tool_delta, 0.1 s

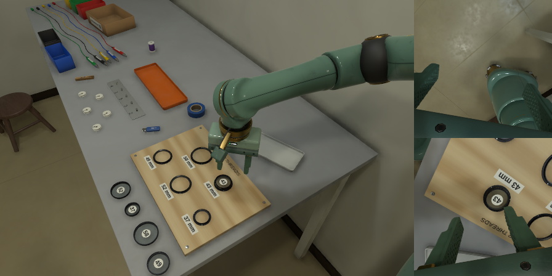R 56 557 444, 2 100 0, -98 2 22, 55. L -243 402 -153, 0 100 0, 39 0 92, 110. Camera 658, -1 72 70, 100 2 0

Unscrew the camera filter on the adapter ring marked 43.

R497517528499500539500 L500500500
